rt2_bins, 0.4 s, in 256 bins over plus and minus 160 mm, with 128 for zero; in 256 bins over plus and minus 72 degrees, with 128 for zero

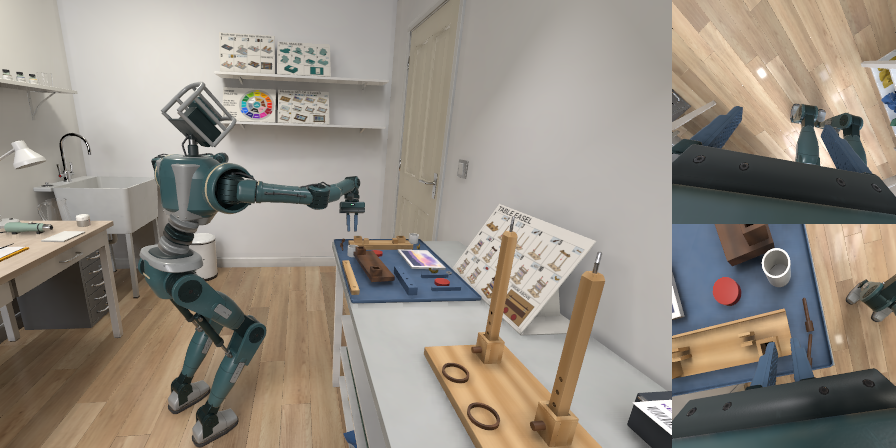R 548 -382 81, -24 -26 -94, -74 67 0, 20. L 330 332 135, 0 0 -100, 0 -100 0, 110. Base. Camera -574 -1286 514, 72 64 -28, 67 -74 3

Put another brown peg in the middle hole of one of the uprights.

0 102 142 124 110 145 125 210 128 128 128 128 128 128 0 128 128 128
